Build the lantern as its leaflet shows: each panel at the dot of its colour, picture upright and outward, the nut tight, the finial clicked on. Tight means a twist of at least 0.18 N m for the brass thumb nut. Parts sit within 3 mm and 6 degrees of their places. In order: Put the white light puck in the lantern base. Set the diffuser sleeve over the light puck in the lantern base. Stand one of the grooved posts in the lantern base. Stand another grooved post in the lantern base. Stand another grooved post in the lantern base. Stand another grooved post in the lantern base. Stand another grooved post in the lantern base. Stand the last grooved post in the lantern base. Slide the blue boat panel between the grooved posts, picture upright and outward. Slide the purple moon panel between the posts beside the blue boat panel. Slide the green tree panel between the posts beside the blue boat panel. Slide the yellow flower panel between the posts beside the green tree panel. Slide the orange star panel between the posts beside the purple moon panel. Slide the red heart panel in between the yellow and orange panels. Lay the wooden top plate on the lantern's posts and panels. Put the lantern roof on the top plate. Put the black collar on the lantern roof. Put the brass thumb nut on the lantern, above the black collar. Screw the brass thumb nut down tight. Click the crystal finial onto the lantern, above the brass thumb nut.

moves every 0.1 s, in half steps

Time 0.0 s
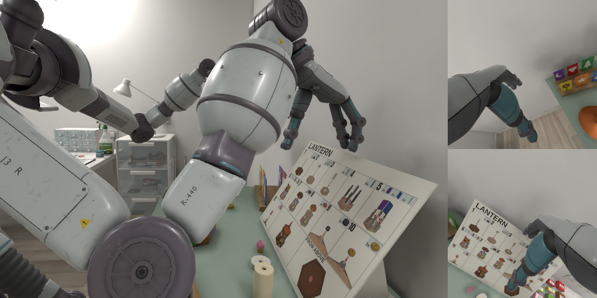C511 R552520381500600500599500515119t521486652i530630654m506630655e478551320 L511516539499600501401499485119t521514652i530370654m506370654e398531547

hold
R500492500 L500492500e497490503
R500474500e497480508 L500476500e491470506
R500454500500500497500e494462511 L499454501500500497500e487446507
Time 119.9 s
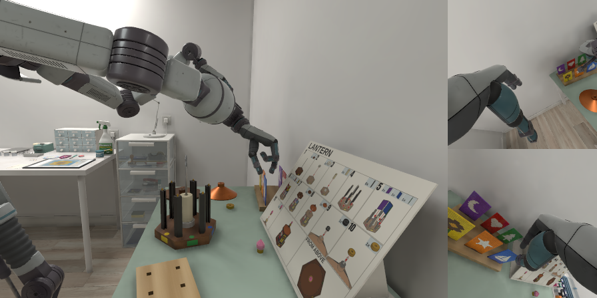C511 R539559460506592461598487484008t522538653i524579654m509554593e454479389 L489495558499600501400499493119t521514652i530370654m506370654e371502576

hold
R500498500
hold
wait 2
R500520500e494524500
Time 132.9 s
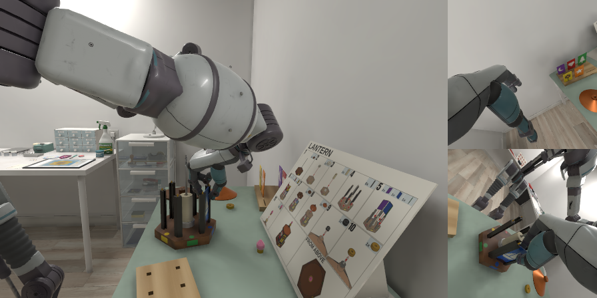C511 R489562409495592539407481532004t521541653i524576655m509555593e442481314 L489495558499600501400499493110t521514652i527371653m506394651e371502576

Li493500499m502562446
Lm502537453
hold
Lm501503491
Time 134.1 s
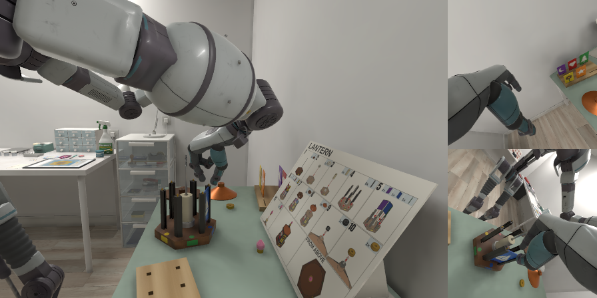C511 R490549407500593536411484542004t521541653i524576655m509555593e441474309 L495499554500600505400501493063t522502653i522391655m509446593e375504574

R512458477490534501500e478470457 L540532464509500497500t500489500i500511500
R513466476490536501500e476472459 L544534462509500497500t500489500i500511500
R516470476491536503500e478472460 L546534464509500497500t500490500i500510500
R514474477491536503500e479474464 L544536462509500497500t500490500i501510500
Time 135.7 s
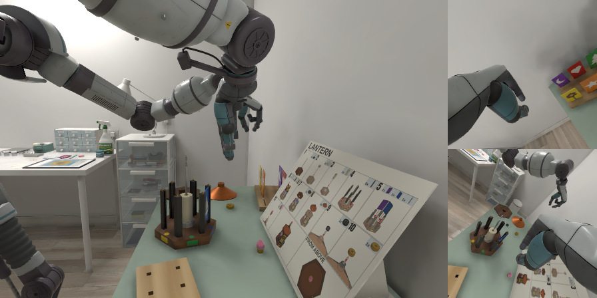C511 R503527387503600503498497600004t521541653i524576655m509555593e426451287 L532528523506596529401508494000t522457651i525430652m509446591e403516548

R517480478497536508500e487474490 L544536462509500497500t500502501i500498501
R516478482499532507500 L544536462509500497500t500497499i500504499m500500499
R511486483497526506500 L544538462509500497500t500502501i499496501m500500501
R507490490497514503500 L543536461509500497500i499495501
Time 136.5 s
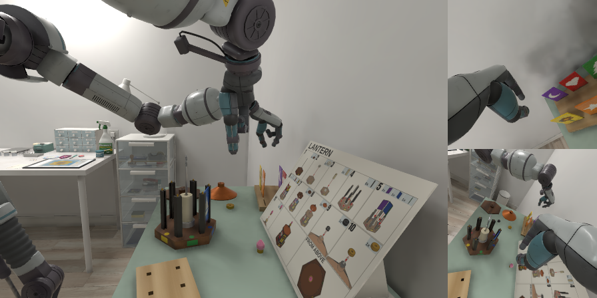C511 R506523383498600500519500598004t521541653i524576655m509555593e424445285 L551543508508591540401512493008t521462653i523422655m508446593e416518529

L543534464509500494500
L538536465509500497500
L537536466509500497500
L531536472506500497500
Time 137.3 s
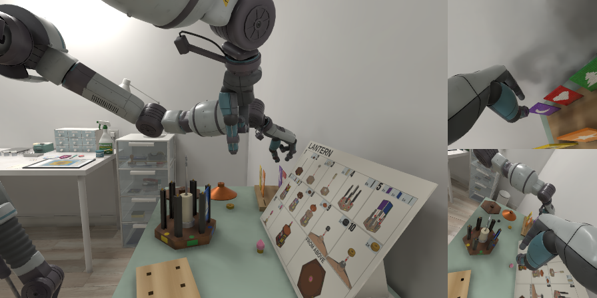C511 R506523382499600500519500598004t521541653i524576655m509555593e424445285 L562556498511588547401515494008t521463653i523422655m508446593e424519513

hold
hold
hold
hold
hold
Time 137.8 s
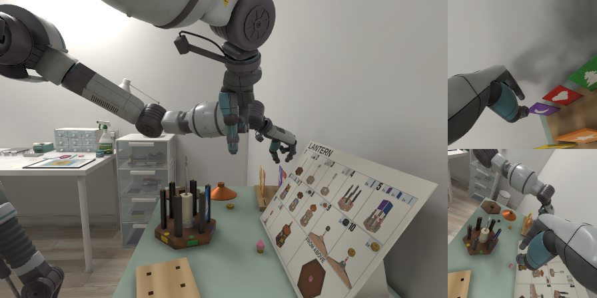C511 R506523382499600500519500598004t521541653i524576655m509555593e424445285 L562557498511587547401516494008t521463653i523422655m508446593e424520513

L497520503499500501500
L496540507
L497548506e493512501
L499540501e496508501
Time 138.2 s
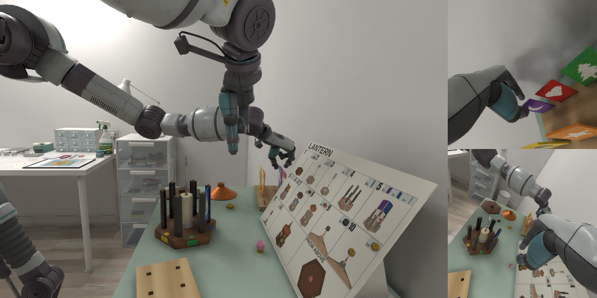C511 R506523383498600500519500598004t521541653i524576655m509555593e424446285 L562564499511588547401515494008t521463653i523422655m508446593e423521513

L500524500
hold
hold
Lt500498500i500501500
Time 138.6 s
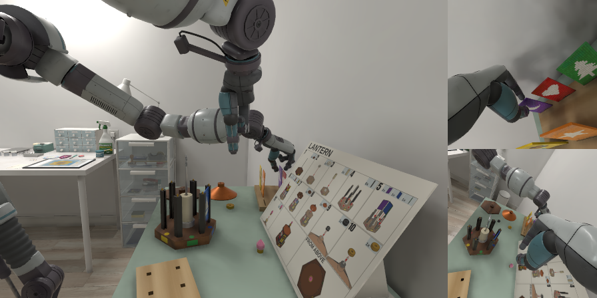C511 R506523382499600500519500598004t521541653i524576655m509555593e424446285 L562566499511588547401515494008t521463653i523422655m508446593e423522512

Lt500495500i500504500
Lt500495500
Lt500495500i501504500
Lt500496500i501504500
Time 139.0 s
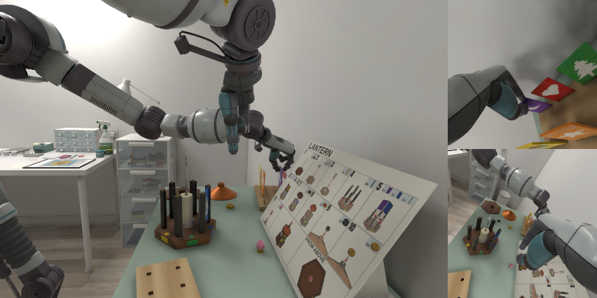C511 R506523383499600500519500598004t521541653i524576655m509555593e424446285 L562566499511588547401515494001t521457653i524426655m508446593e423522512

Lt500496500i501504500
Lt500496500i500504500
Lt500496500i500504500
Lt500496500i500504500
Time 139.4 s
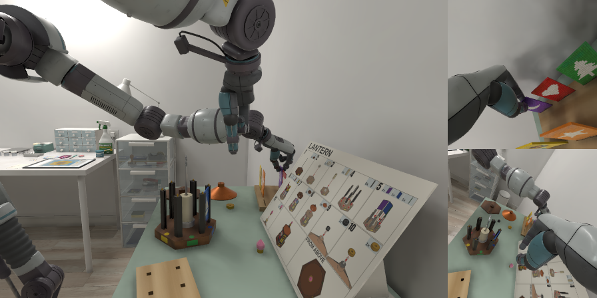C511 R506523383499600500519500598004t521541653i524576655m509555593e424446285 L562566499511588547401515494000t522453653i524431655m508446593e423522512

hold
Lt500495498i501505498m500500499
Lt501490496i502510496m500500496
Lt501487495i502513495
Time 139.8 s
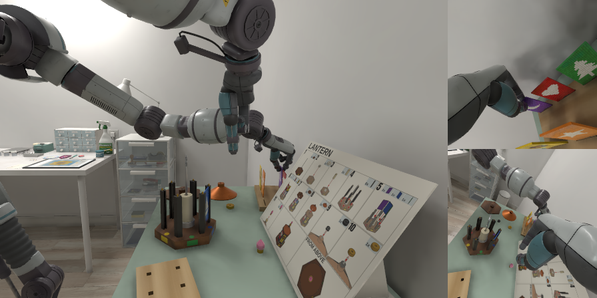C511 R506523383499600500519500598004t521541653i524576655m509555593e424446285 L562566499511588547401515494000t522451653i525433655m508446590e423522512

Lm500500496
Lt501487496m500500496
Lm501500496
Lm501500496
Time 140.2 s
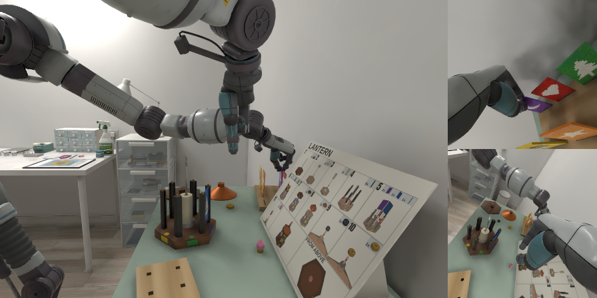C511 R506523383499600500519500598004t521541653i524576655m509555593e424446285 L562566499511588547401515494000t521450653i525433655m509446585e423522512

L500496500
L500474500500504500500i502513495m500500496
L499446501500510500500
L497424503500520500500m500500497
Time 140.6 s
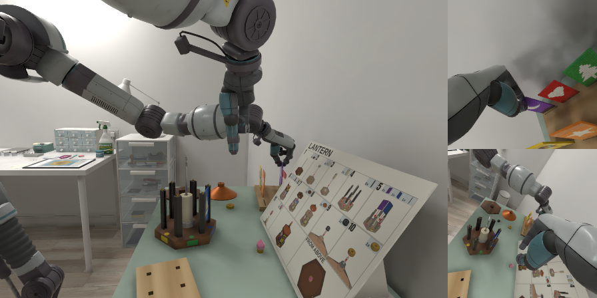C511 R506523382499600501519500598004t521541653i524576655m509555593e424446285 L562559499513588546401515499000t521450653i525433655m509446581e422521515

L496416501499530501500m500499497
L496416501499538501500
L494418500499540501500
L486430491496540501500e485470556
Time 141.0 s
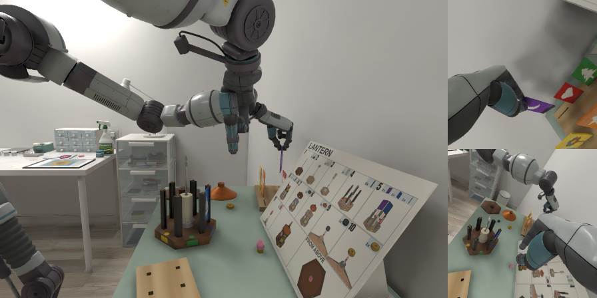C511 R506523383499600501519500598004t521541653i524576655m509555593e424446285 L561544499523588542404515522000t521450653i525433655m509445579e420516525

L475440480496540501500e481476555
L459458464497540503500e476488549
L448474453497540503500e471498545
L444482449497540503500
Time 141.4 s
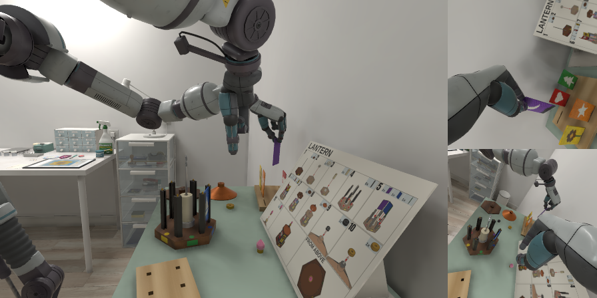C511 R506523382498600501519500598004t521541653i524576655m509555593e424446285 L552534490534588532415514551000t521450653i525433655m509445579e416513536

L442486447497540503500
L442490447497540503500
L443492444497540503500
L444492446497540503500
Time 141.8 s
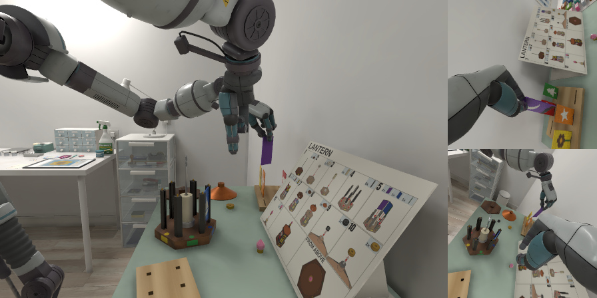C511 R506523383499600501519500598004t521541653i524576655m509555593e424446285 L541531478541589521433514573000t521450653i525433655m509445579e410513543

L443496444497540503500
L442496447499540504500
L443498444499540504500
L444496446499540504500
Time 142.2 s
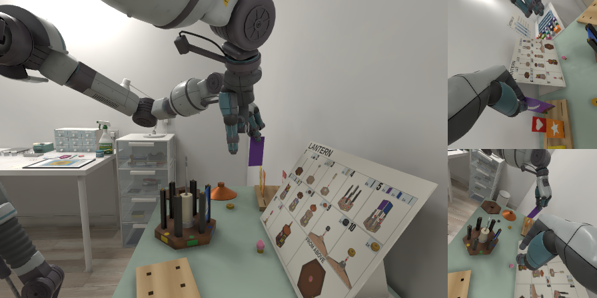C511 R506523383499600501519500598004t521541653i524576655m509555593e424446285 L528530467544589508456513589000t521450653i525433655m509445579e407512547

L444498446499540504500
L444494446497542503500
L445496444499542504500
L445496444499540504500
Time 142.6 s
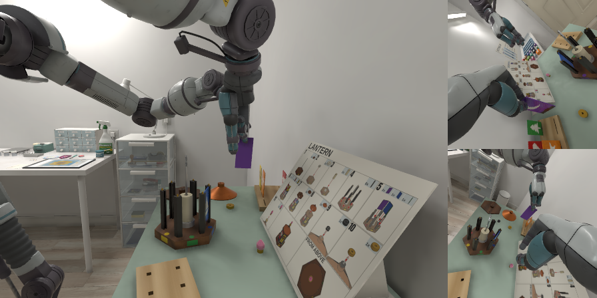C511 R506523383499600500519500598004t521541653i524576655m509555593e424446285 L517529455543590495483513598000t521450653i525433655m509445579e406512548

L444496443499540504500t502488496
L444496443500540503500
L445496444500540503500
L445496444500540503500
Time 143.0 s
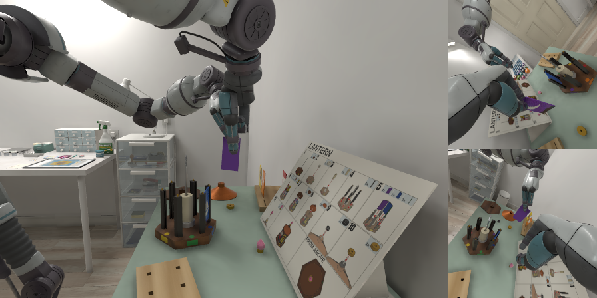C511 R506523382499600500519500598004t521541653i524576655m509555593e424446285 L505528443539590484511513599000t521450653i525433655m509445579e408513545

L445498444501540504500e521496479
L447496443501540504500
L447494443501540504500
L447498443501540504500
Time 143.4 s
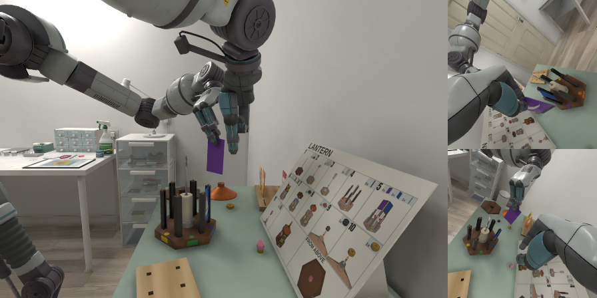C511 R506523383498600500519500598004t521541653i524576655m509555593e424446285 L493527431532591474539512591000t521450653i525433655m509445579e412513540

L451500447500538503500
L462512459500530503500
L475522474500518503500
L489520489501508501500
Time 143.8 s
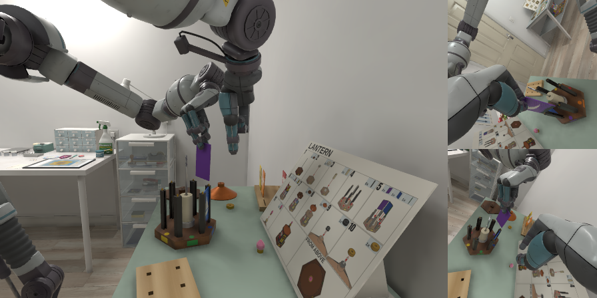C511 R506523382498600500519500598004t521541653i524576655m509555593e424446285 L485530424526592469554512583000t521450653i525433655m509445579e415514535

hold
hold
hold
L499506501497500503500
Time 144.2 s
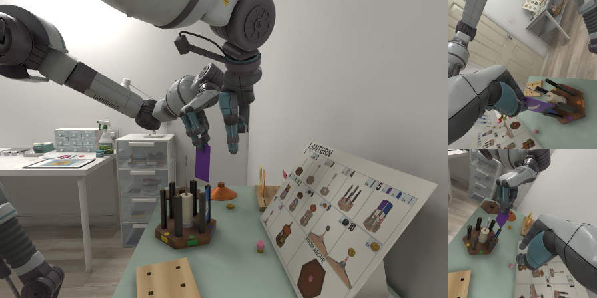C511 R506523383499600500519500598004t521541653i524576655m509555593e424446285 L485530424526592469555512583000t521450653i525433655m509445579e415515534

L499510504493498504500
L499514504
L501512501
L503508497
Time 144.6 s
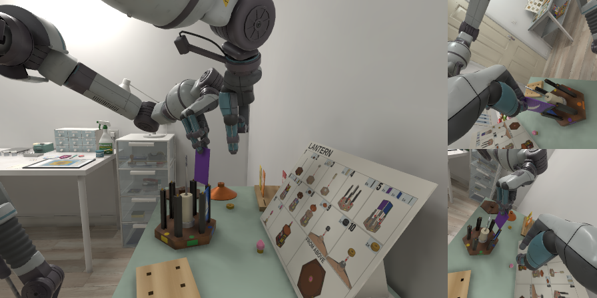C511 R506523383499600500519500598004t521541653i524576655m509555593e424446285 L485533424524591467554516583000t521450653i525433655m509445579e414517535

L506504494
L504506496
L500510500
L489518508494500491500
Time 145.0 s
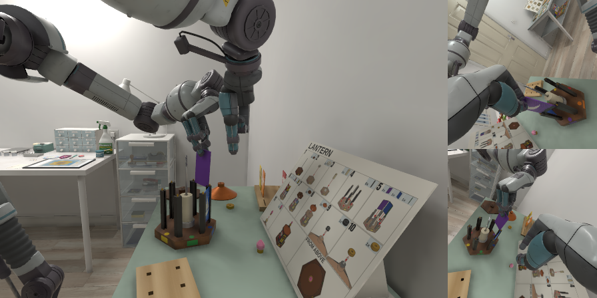C511 R506523382498600500519500598004t521541653i524576655m509555593e424446285 L486534423525591467554516583000t521450653i525433655m509445579e414517534

L483520514489500486500t503487496i502512496
L486514514492500489500
L494502506496500496500
hold
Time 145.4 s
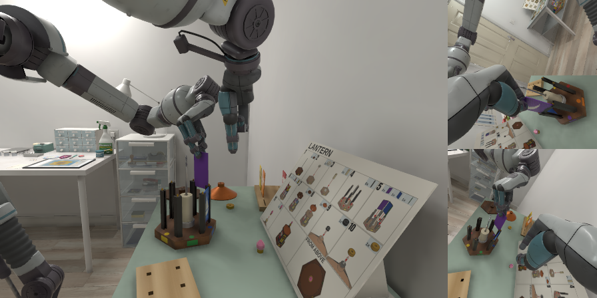C511 R506523383499600500519500598004t521541653i524576655m509555593e424446285 L484536426531587462555516582000t522450653i525433655m509445579e408521538

hold
L501502499
hold
L499514501
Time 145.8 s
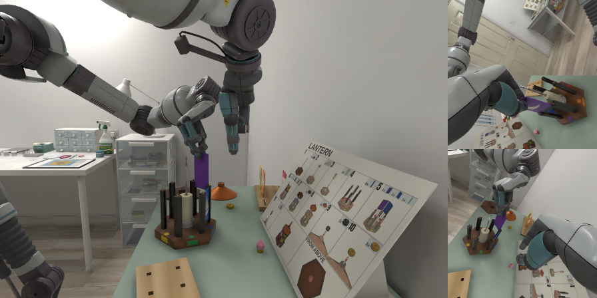C511 R506523382499600500519500598004t521541653i524576655m509555593e424446285 L484537425531587462555516582000t522450653i525432655m509445579e408521538

L499538501e490510501
L500562500e483518500
L501572501e480524497
L500572500e480526494
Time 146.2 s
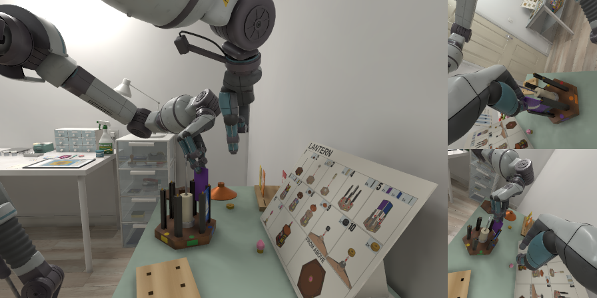C511 R506523382499600500519500598004t521541653i524576655m509555593e424445285 L484550425530587462555517582000t522450653i525432655m509445579e405525537

L500568500
L500556500
L499542501
L499526501
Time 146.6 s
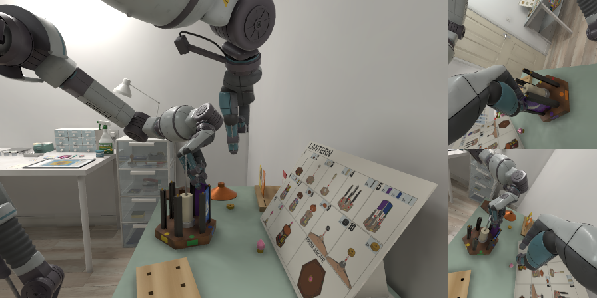C511 R506523383499600500519500598004t521541653i524576655m509555593e424446285 L484560425530587462555517582000t522450653i525432655m509445579e402529536

hold
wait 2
Lt501494498i501507498
Lt501500500i500501500
Lt500501500i500499500
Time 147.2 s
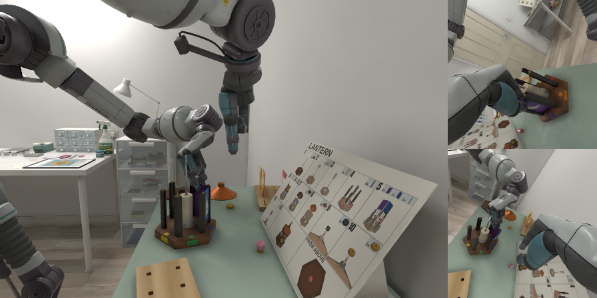C511 R506523383499600500519500598004t521541653i524576655m509555593e424446285 L483561425530587462555517582000t521451653i524431655m509445579e401530536

hold
Lt501501500i500499500
hold
Lt500505500i499495500m500500501
Lt500508500i499494500m500500502
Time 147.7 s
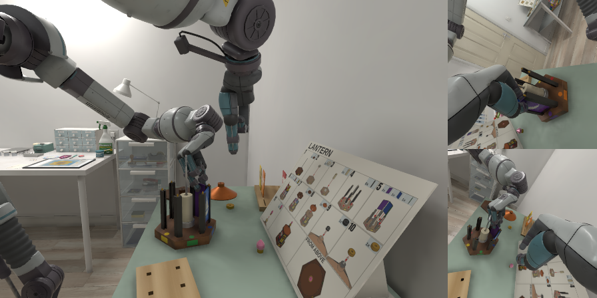C511 R506523383499600500519500598004t521541653i524576655m509555593e424446285 L483561425530587462555517582000t521455653i524428655m509445579e401530536

Lt500506500m500501509
Li500498500m500501506
Lm500502506
Lm500502505
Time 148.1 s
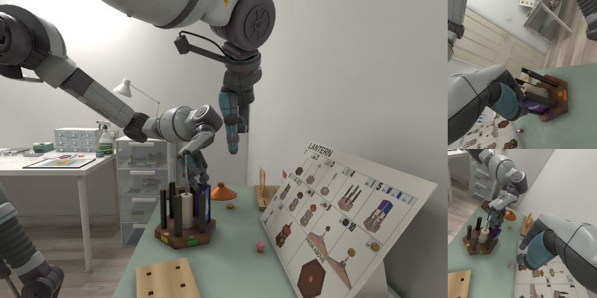C511 R506523382499600500519500598004t521541653i524576655m509555593e424446285 L483561425530587462555517582003t521459653i524425655m509447587e401530536

hold
Lm499500503
Lm499499502
hold
Lm500499502
R506502509500506500500t500496500i500503500 L500488500m500499501
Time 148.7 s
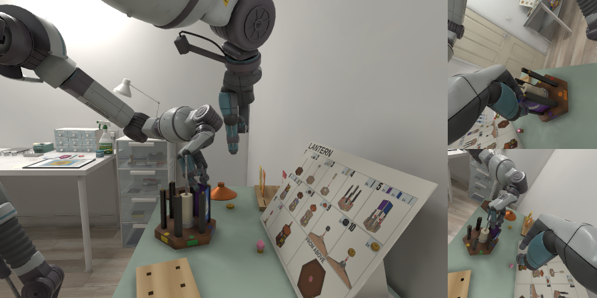C511 R506523382499600500519500598004t521541653i524576655m509555593e424446285 L483561425530587462555517582003t522459653i524425655m508447592e401530536

R515506524500514497500 L500464500m500499501
R528510543501522493500 L503444511501496501500
R536512557502530490500e525476531 L503438531503492503500
R540514564500534489500e531462543 L504444555506486506500
